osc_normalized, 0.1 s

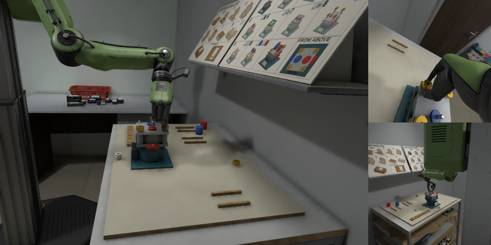R 411 -549 967, 0 -1 -100, -38 -93 1, 15, tips 16 25 124, 15 66 125, 7 45 62, -10 43 56. Base. Camera 172 -1184 1193, 42 86 -30, 91 -42 7

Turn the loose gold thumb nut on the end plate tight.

[0.000, 0.000, 0.000, 0.000, 0.000, 0.000, 0.66, -0.007, -0.009, 0.000, 0.000, 0.000, 0.000, 0.000, -0.006, 0.013, 0.000, 0.006, 0.006, 0.000, 0.000, 0.000]
